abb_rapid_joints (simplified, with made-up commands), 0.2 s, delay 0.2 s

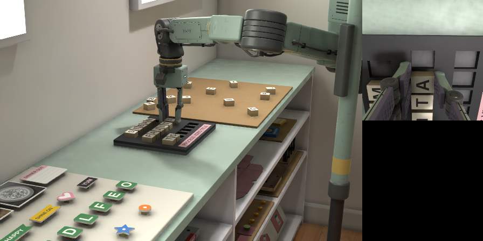R joints -103 106 94 106 76 82 -127, 539 369 40, 0 0 -100, -81 -58 0, 29. Torso joints 554. Base. Camera -855 1239 547, 80 -52 -30, -54 -84 0
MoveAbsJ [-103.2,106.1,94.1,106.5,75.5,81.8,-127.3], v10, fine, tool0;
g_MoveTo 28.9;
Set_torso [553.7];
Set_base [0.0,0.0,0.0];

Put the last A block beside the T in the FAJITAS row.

MoveAbsJ [-103.0,105.9,94.4,106.5,75.8,81.6,-127.5], v10, fine, tool0;
g_MoveTo 0.1;
Set_base [-0.2,0.2,0.0];
